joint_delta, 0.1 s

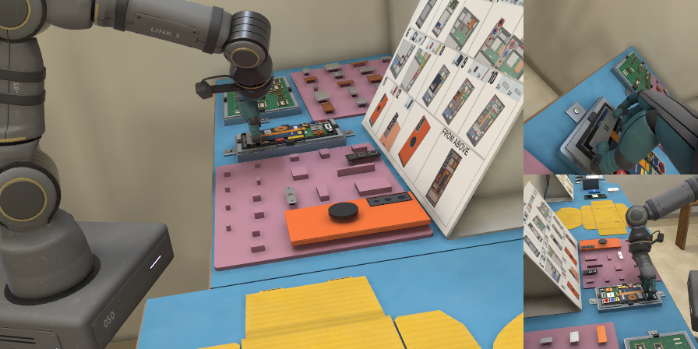R joints -37 8 -13 107 43 70 -104, 341 248 21, 0 2 -100, -36 93 1, 25, tips 13 14 90, 13 66 91, 5 36 63. Torso joints 367. Base. Camera 667 -633 352, -32 86 -39, 95 28 -14

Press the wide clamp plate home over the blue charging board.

R502493500491496514517499t502501501i500498502m500500500 T499 B500500500
